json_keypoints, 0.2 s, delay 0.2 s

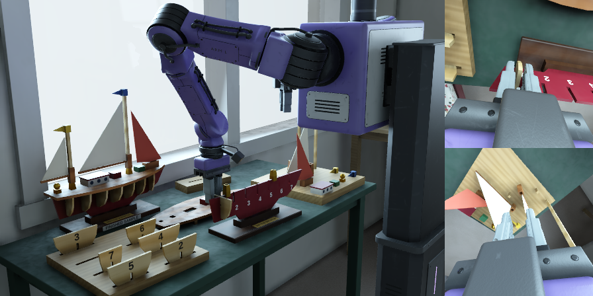R 524 -368 281, 0 0 -100, 81 -58 0, 24. L 390 182 114, -1 0 -100, -8 -100 0, 16. Base. Camera -538 1189 598, 64 -73 -24, -75 -66 -2
{"right": {"points": [524.3, -367.4, 400.9, 506.4, -354.6, 280.9, 542.3, -380.5, 281.0]}, "left": {"points": [390.9, 181.3, 234.4, 388.7, 163.7, 114.3, 391.6, 199.4, 114.4]}, "base": [0.0, 0.0, 0.000]}

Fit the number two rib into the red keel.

{"right": {"points": [524.1, -367.5, 401.1, 506.3, -354.5, 281.1, 542.2, -380.4, 281.1]}, "left": {"points": [390.1, 181.4, 244.7, 387.9, 163.7, 124.7, 390.9, 199.5, 124.7]}}
